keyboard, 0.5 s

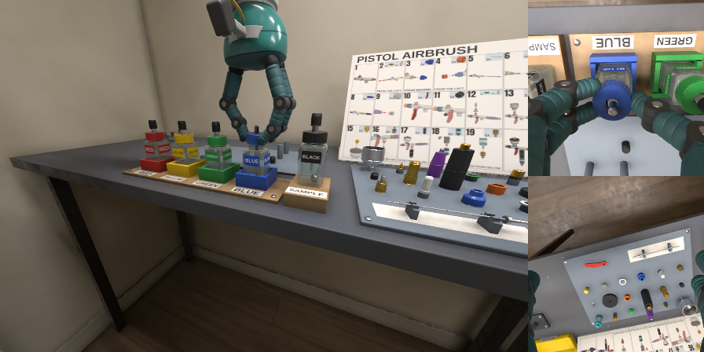R 245 -139 55, 0 100 0, -83 0 56, 126, tips 0 -75 146, 12 74 147, -12 74 147. L -14 30 278, -1 100 0, -90 -1 44, 23, tips 0 19 145, 12 -20 147, -12 -21 146. Base. Head 34 20. Camera 121, 0 35 94, 100 0 0

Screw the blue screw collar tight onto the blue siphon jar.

L> x15
